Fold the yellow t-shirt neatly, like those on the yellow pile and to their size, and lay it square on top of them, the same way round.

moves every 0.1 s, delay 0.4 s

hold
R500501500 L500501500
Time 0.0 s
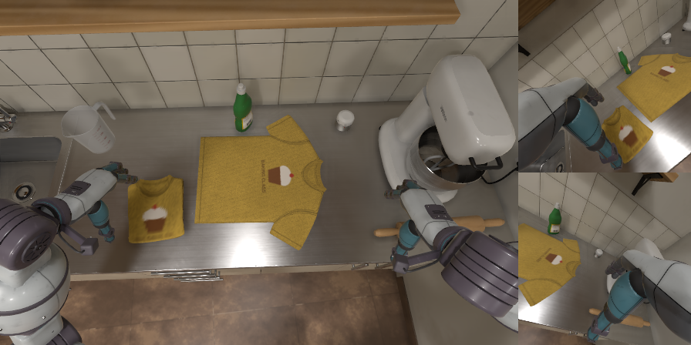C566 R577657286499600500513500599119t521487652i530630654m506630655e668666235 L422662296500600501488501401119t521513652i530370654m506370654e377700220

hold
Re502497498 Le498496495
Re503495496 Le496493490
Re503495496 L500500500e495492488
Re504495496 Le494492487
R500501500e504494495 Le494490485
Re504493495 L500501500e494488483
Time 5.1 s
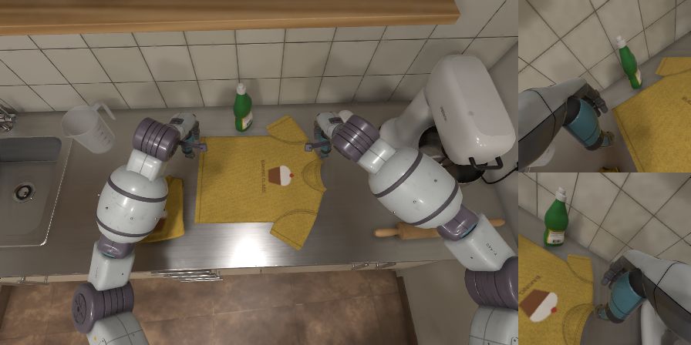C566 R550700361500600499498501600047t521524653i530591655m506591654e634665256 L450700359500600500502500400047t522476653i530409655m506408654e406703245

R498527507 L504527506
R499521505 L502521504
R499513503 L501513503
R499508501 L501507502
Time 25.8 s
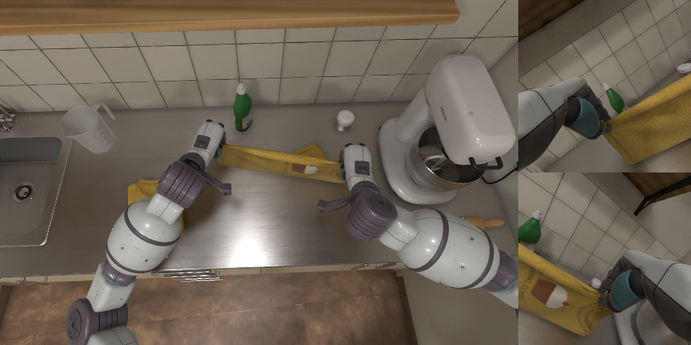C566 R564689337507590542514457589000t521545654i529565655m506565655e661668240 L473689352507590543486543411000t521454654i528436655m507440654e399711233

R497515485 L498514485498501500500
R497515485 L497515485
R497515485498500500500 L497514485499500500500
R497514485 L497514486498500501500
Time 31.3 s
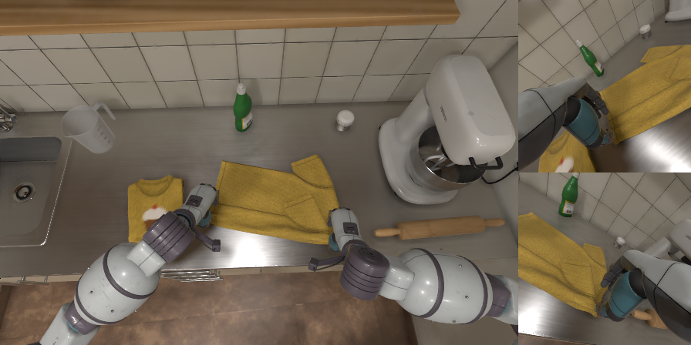C566 R557711293501600505516495599035t521530653i530585655m506586654e664678237 L466711309501600505483505402035t522470653i530414655m506414654e380704211

R503505509t500491500i500509500m500509500 L506505508499500500500t500508500i500493500m500493500
R503507512499500500500t500492500i500509500m500508500 L507507511
R504509512498500501500 L507509511498500501500
R503510511i500502500 L506510510m500499500
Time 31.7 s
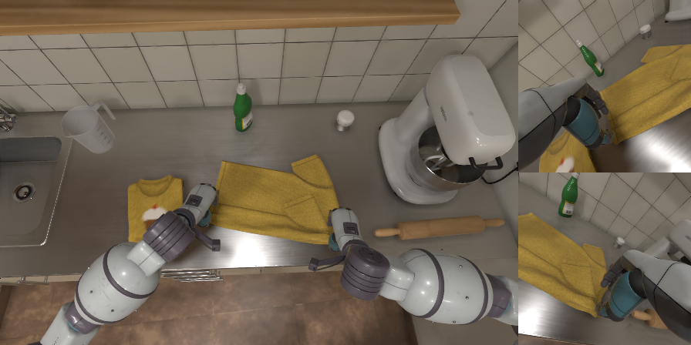C566 R557712294501600505516495599039t521528653i530587655m506588654e664678237 L466711309501600505484505402040t522472653i530412655m506412654e381704212

R503510509499500500500 L506510509499500500500
R503511507499500500500 L505511507499500500500
R502512505498500500500 L504512504498500500500
R502512504 L503512503
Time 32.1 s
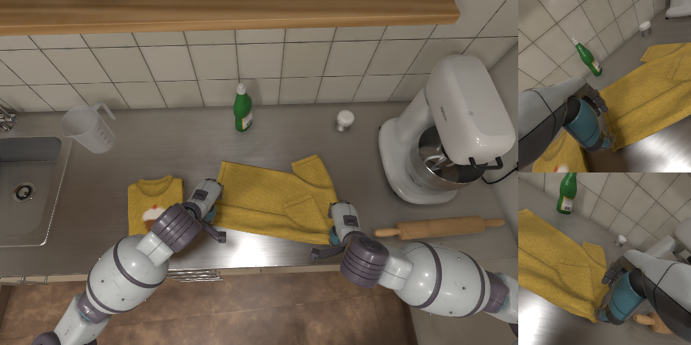C566 R558715299500600502516498599055t521521653i530596655m506596654e664680236 L469715314500600503483503401051t522478653i530407655m506407654e385708217

R501512503499500501500 L502513503499500501500
R501513502498500501500 L502513502499500501500
R501510501 L502509501499500500500
R501506500 L501506500
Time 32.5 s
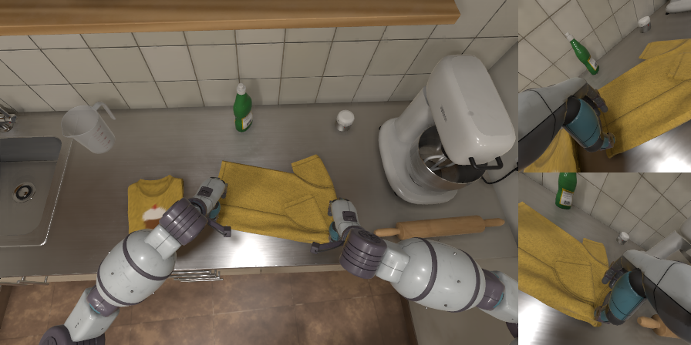C566 R559720302501600500516500599055t521520653i530596655m506596654e664682236 L470720316500600500484500401051t522478653i530407655m506406654e388711219

hold
R500501500
hold
hold
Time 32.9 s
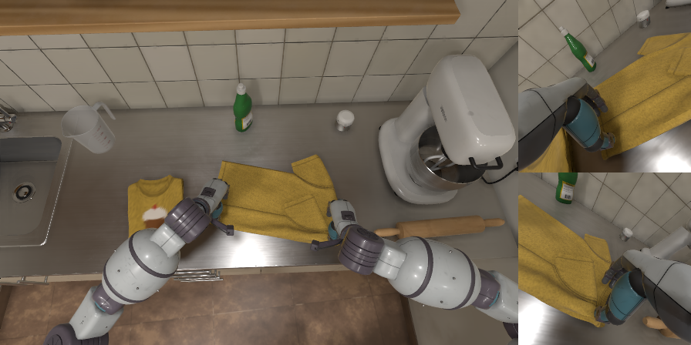C566 R560725302500600498516502599055t521520653i530596655m506596654e664684235 L471724317500600499483499401051t522478653i530407655m506406654e389713219

R500502500 L500502500
R500503501 L500504500
R499505501 L500506500
R499506501 L500507500
R500507501 L500508500
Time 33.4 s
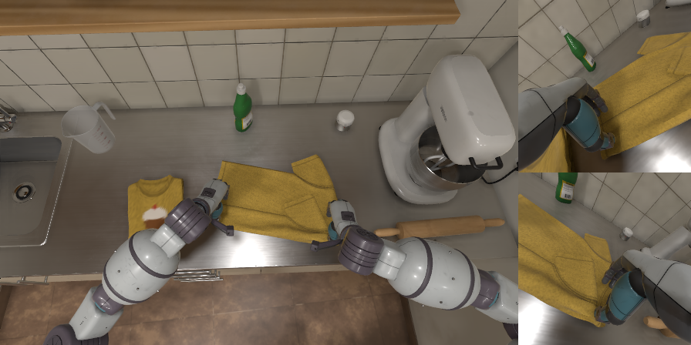C566 R560725302500600498516502599055t521520653i530596655m506596654e664685235 L471725317500600499483499401051t522478653i530407655m506406654e389713218

R500507501 L500507501
R499506501 L500505501
R499505501 L500504500
hold
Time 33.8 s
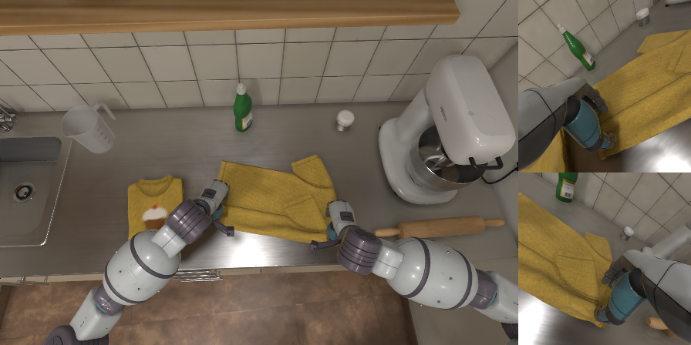C566 R559727303500600498516502599055t521520653i530596655m506596654e664686235 L471727317500600499483499401051t522478653i530407655m506406654e388714218

L500501500
hold
hold
R500501500
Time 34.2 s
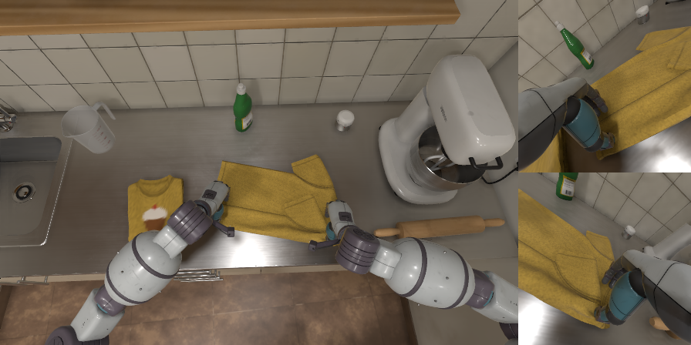C566 R559730303500600498516502599055t521520653i530596655m506596654e664687235 L471730317500600499483499401051t522478653i530407655m506406654e388714217

R500502500 L500501500
R500502500 L500502500
R500502500 L500502500
R500502500 L500502500
R500502500t500499500 L500502500
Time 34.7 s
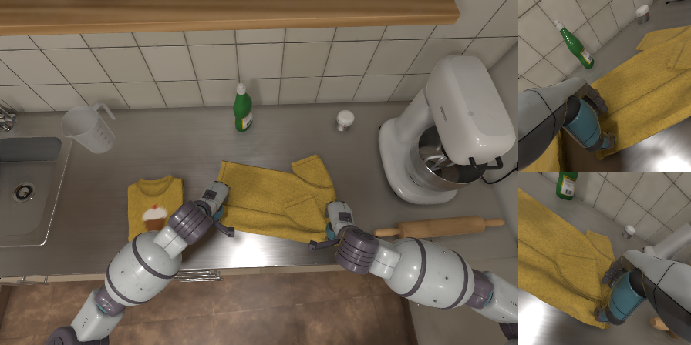C566 R559730303500600498516502599055t521520653i530596655m506596654e664687235 L471730317500600499483499401051t522478653i530407655m506406654e388714217

R500502500 L500502500
R500503500 L500502500
Rt501499501 L500502500
hold
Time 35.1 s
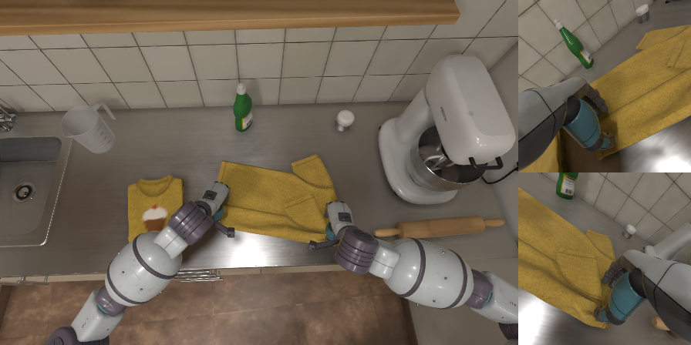C566 R559731303500600498516502599055t521520653i530596655m506596654e664687235 L471731317500600499483499401051t522478653i530407655m506406654e388715217

Lt500500501
Li499500500
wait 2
R500502499t500498499i500501499m500502500 Lt500501500i500498500m500499500
R500502496t500493499i500506499m500505500 L499502497t500505500i500494500m500495500
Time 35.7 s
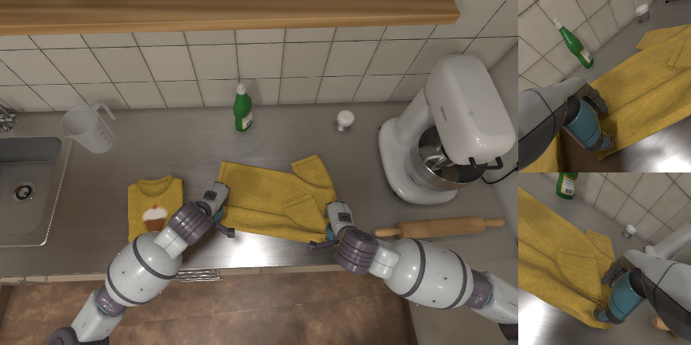C566 R559731303500600498516502599055t521520654i530596655m506596654e664687235 L471731317500600499483499401051t521478654i529407655m506406654e388715217

R499502493t500489499i501510499m500508500 L498502493t500510499i500490499m500492500
R499501491t501485500i501514500m500511500 L497502492t500515499i500486499m500490500
R499501491t501482500i500516500m500514500 L498502493t500519499i500485499m500488500
R499502492t501482499i500517499m500516500 L499501495499500500500t500517499i500493500m500488500
R499502494499500500500t500485499i500516499m500516500 L499501497t500506500i500499501m500490500
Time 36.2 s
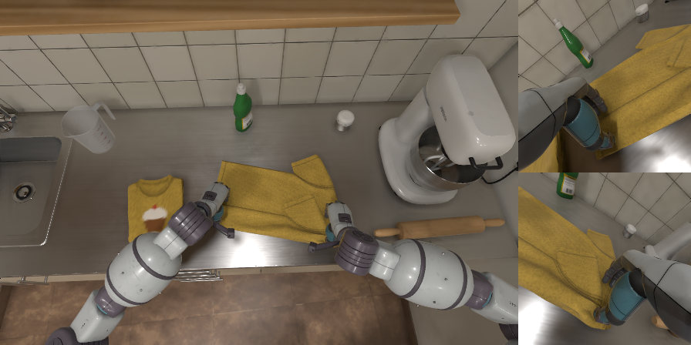C566 R559731301500600498516502599065t521515653i530601654m506601654e664688235 L471731315500600499483499401059t521480653i529401655m506402654e388714216

R500501497t499497500i500511499m500512499 L499502499t500497501
R500502499t499504501i500502500 Lt500493501i500504500m500501500
Rt500507501i500493501m499502500 L500502500t501488501i500508500m500506500
Ri500491502m499499501 Lt500498500i500501500m500503501
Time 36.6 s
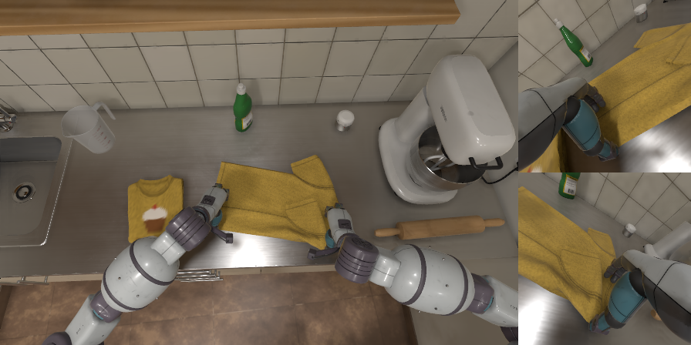C566 R559731298500600498516502599106t522494652i530622653m506619654e665688234 L470731313500600498483498401090t521500652i529389654m506389654e386713214

R500501500t500502500i500492501m499498501 Lt500495500i500504500m500503500
Ri499494501m500497501 Lt500491500i500507500m500504500
Ri499495501m500496501 Lt500492500i500506500m500503500
Rm500496500 Li500505500m500504500
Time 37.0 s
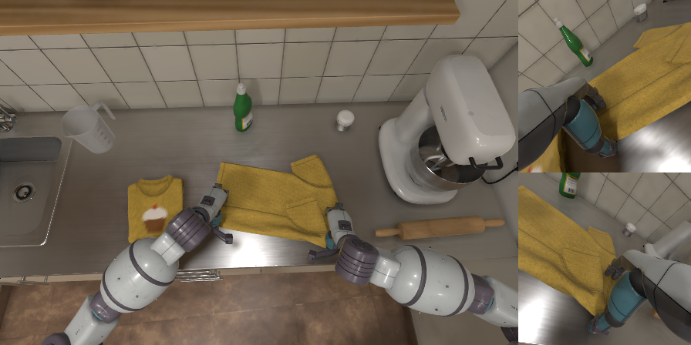C566 R559731297500600498516502599104t522498653i530621654m506624654e665688234 L470731313500600498483498401077t522490654i529394655m506391654e386713213

Ri500497500m500495500 Li500504500m500504500
hold
Rm500497501
Lm500502501
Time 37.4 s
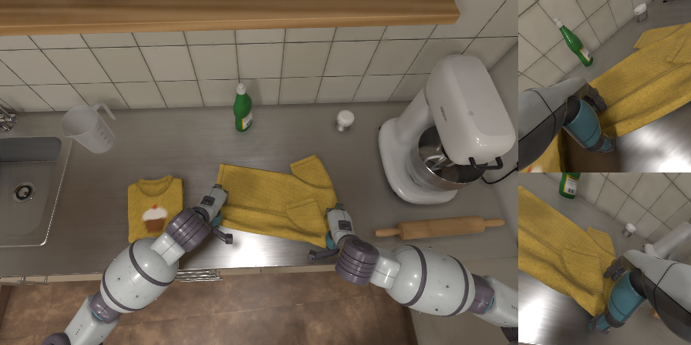C566 R559731297500600498516502599099t522499653i529616655m505621654e665688234 L470731313500600498483498401066t522483654i529399655m506395654e386713213

Ri500499500
Ri501500500m500498500
Ri500501500 Lm500501500
L500502500500500500500t500504501i500497501m500497501
Ri500501500 L500502500501500500500t500515501i500486502m500487501
Lt500520501i500480501m500478500
Ri500501500m501498500 L500502500500500500500t500522499i500478499m500478500
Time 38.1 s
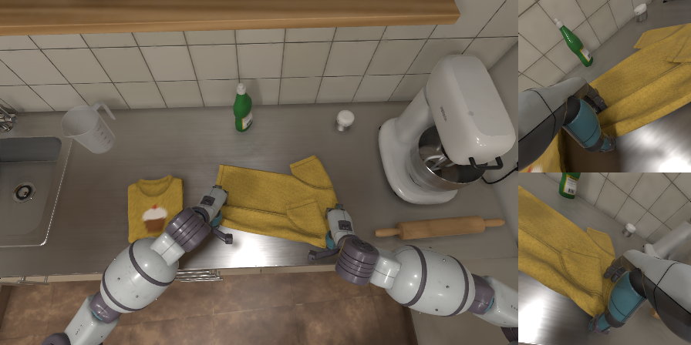C566 R559731297500600498516502599097t522499653i530615655m506617654e665688234 L470731313500600498483498401062t522483654i529402655m506399654e386713213

L500502501i501482497m500483499
Ri500501500 L500502502i501488497m500489499
Rm500500501 Li500496499m500493499
L501501502t500501500i500502500
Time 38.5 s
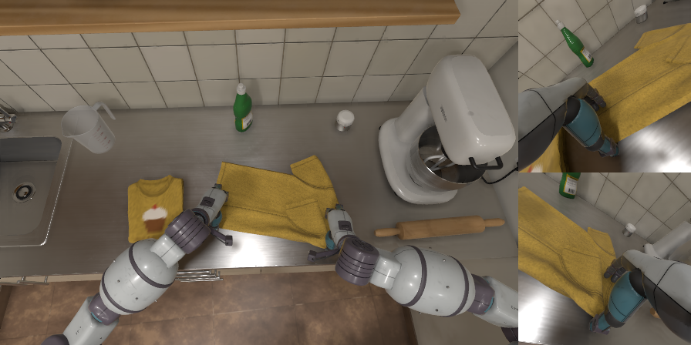C566 R559731297500600498516502599097t522499653i530616655m506617654e665688234 L470731312500600500484500401104t521504655i529381656m506380655e385713213

L501501502i500504501m500499499
Lm500501500
Rm500501500 L500502501m500502500
Lm500503501
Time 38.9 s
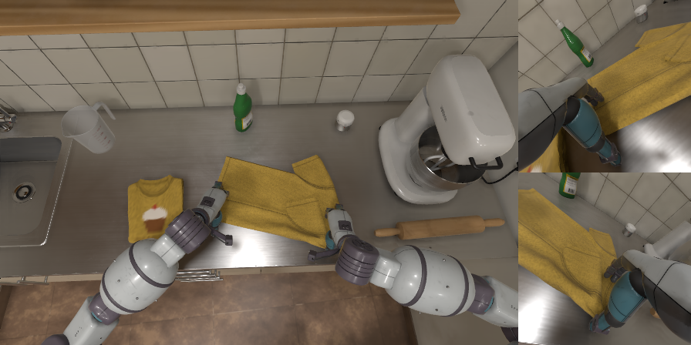C566 R559731297500600498516502599097t522499653i530617655m506616655e665688234 L470731313500600500484500401119t521510653i530372654m506369654e386713213

hold
Lm500503501
Lm499504501
Rm500501500
Lm500504501
Rm500502500 Lm500504501
Lm500504501
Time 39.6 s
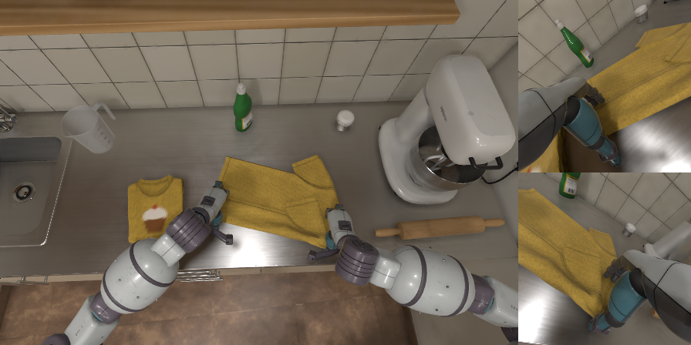C566 R559731297500600498516502599097t522499653i530617655m506617654e665688234 L470731313500600501483501401117t521510653i530374654m505372654e386714213

R500499501m499502501 L500499500
R500494501 L500494500m500504500
R499490501 L500490501
R499488501m500499499 L500489501m500499500
R499489502 L501490501m500497500
R498490504 L501491502
R497490506 L501492504
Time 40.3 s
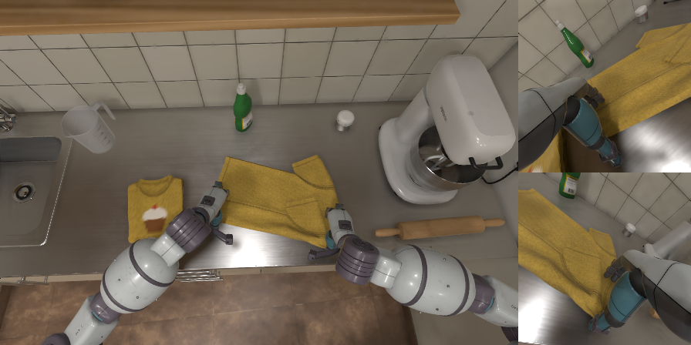C566 R559729297500600498516502599099t522499653i530617655m505619655e665687234 L470729313500600500483500401114t521510653i530374654m506377655e386713214

R496491508 L502494505
R497494506 L502496504
hold
hold
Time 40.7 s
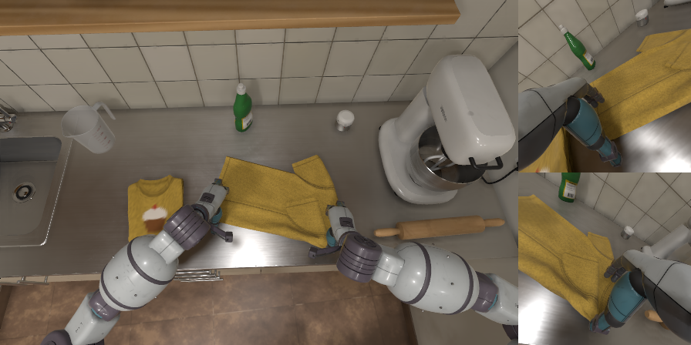C566 R558725299500600497516503599098t522499653i530617655m505618654e664684236 L470725314500600500483500401115t521510653i530374654m505374655e387712216

R498500502t500502500i500499500m501499500 L500500500t500499500i500501500
R496500506500501500500t500505500i500496500m501495500 L501500502t500496500i500505500m500504500
R492500512t500508500i500492500m500492500 L502500506500501500500t500493500i500508500m500507500
R489501517500502500500t500510500i500490500m500490500 L504501509499502500500t500491500i500510500m500510500
